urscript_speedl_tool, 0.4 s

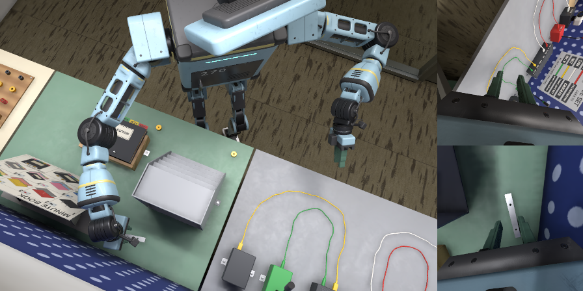R -316 1241 66, 10 99 -3, -19 -1 -98, 35. L 477 1159 328, 8 68 -73, 7 -73 -68, 30. Base. Camera 1324, 2 95 32, 100 -2 0

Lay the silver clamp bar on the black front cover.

speedl(in_tool([-0.004, 0.002, 0.033, 0.01, 0.00, 0.00]), a=5) # right
rq_move(175) # right
speedl(in_tool([0.000, 0.000, 0.000, 0.00, 0.00, 0.00]), a=5) # left
rq_move(184) # left
set_base([0.000, 0.000, 0.000])
